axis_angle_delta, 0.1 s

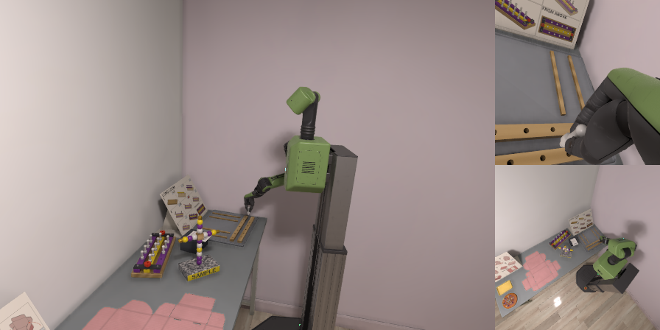R 292 -376 133, 0 0 -100, 69 -72 0, 0, tips 15 37 124, 16 57 125, 6 45 63, -10 43 56. Base. Camera 294 1359 895, 1 -96 -26, -100 -3 6

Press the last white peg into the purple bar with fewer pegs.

position: 0.0 0.0 0.0; rotation: 0.91 0.30 0.27 0.1; thumb: 0.1 1.1 -0.4; index: 0.1 -1.1 -0.4; middle: 0.0 0.0 0.0; ring: 0.0 0.0 0.0
base: -0.6 0.0 1.8
